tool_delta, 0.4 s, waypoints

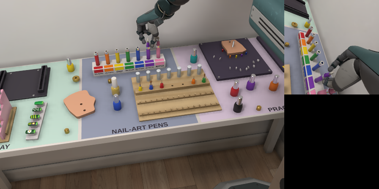R -6 571 878, 0 100 0, -75 0 66, 9, tips 15 30 124, 16 65 125, 7 44 68. Base. Camera 674, -3 68 73, 100 5 0

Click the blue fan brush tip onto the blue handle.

R539463478500500491501t500498501i499500500m499500505 B500500500
